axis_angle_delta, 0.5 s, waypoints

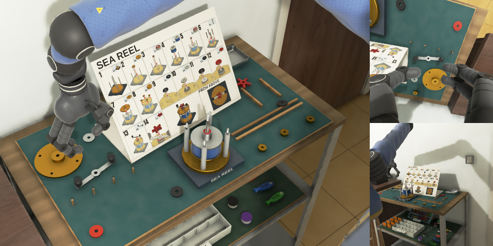R 778 220 165, -1 -1 -100, -3 100 -1, 44, tips 0 -34 159, 15 33 160, -15 33 160. Base. Camera 54 594 1039, 49 -49 -72, -70 -72 1

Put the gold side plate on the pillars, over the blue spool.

position: 12.5 3.0 -11.7; rotation: 0.03 -0.03 -1.00 10.3; gripper: 4.4; thumb: 0.0 0.0 0.0; index: 0.0 0.0 0.0; middle: 0.0 0.0 0.0
base: 0.0 0.0 0.0
